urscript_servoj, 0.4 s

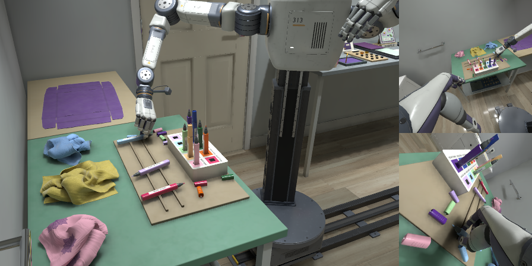R joints 74 111 -120 100 -26 12 70, 302 -607 832, 17 -30 -94, 86 50 0, 4, tips 15 32 125, 16 58 126, 6 44 72, -10 40 64, -21 39 58. L joints -34 133 60 113 145 -55 5, 401 79 1253, -31 -16 -94, -60 80 6, 96, tips 15 12 123, 21 -106 124, 4 -106 125, -13 -107 122, -28 -104 102. Torso joints 728. Base. Camera 1503 -284 1456, -89 -8 -45, -9 100 0
servoj([1.2971, 1.9316, -2.0932, 1.7413, -0.4493, 0.2173, 1.2164]) # right
rq_move(244) # right
set_thumb([0.015, 0.032, 0.125]) # right
set_index([0.016, 0.058, 0.126]) # right
set_middle([0.006, 0.044, 0.072]) # right
set_ring([-0.010, 0.040, 0.064]) # right
set_little([-0.021, 0.039, 0.058]) # right
servoj([-0.5993, 2.3292, 1.0452, 1.9700, 2.5336, -0.9582, 0.0867]) # left
rq_move(0) # left
set_thumb([0.015, 0.012, 0.123]) # left
set_index([0.021, -0.106, 0.124]) # left
set_middle([0.004, -0.106, 0.125]) # left
set_ring([-0.013, -0.107, 0.122]) # left
set_little([-0.028, -0.104, 0.102]) # left
set_torso([0.728])
set_base([0.000, 0.000, 0.0000])

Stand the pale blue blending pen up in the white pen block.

servoj([1.1702, 1.9330, -1.9583, 1.7535, -0.4624, 0.2653, 1.2995]) # right
rq_move(255) # right
set_thumb([0.016, 0.040, 0.122]) # right
set_index([0.018, 0.048, 0.123]) # right
set_middle([0.006, 0.044, 0.067]) # right
set_ring([-0.009, 0.040, 0.060]) # right
set_little([-0.021, 0.039, 0.054]) # right
servoj([-0.5997, 2.3281, 1.0451, 1.9696, 2.5336, -0.9589, 0.0857]) # left
set_base([0.000, 0.000, 0.0004])
